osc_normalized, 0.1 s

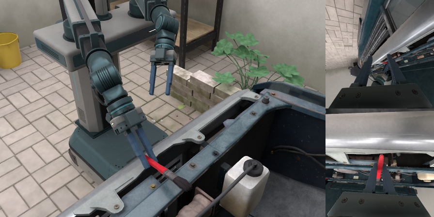R 718 -411 911, 74 -8 -67, 11 99 0, 13. L 527 -189 924, 48 -62 -61, 85 49 17, 44. Camera 1111 -755 1497, -56 55 -62, 70 71 0

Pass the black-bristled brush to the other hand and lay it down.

[0.001, 0.001, 0.068, 0.000, 0.000, 0.000, 1.00, 0.001, 0.000, 0.064, 0.000, 0.000, 0.000, -0.10]
